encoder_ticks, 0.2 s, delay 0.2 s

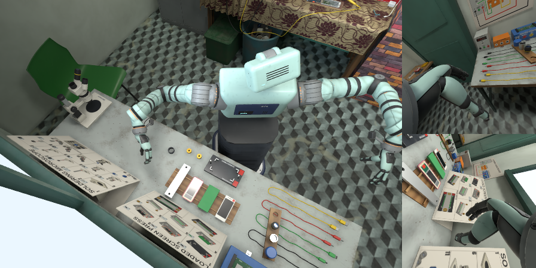R joints -24 45 65 128 113 -81 -28, 327 -512 193, 48 -27 -84, 77 59 25, 46, tips 13 10 104, 18 69 105, 3 69 106. L joints -28 81 56 119 117 -76 49, 404 435 229, 5 -31 -95, -99 -10 -2, 81, tips 13 10 103, 18 -89 104, 3 -90 105. Torso joints 169. Base. Camera 711 -192 1159, -46 -6 -89, -2 100 -5
1779,2562,2784,3506,3333,1126,1734,46,13,10,104,18,69,105,3,69,106,1728,2965,2685,3402,3374,1186,2601,81,13,10,103,18,-89,104,3,-90,105,169,0,0,2048

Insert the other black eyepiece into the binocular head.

1842,2633,2637,3563,3259,1168,1793,46,13,11,104,18,69,105,3,69,106,1728,2964,2687,3403,3375,1185,2601,81,13,10,103,18,-89,104,3,-90,105,169,0,0,2048
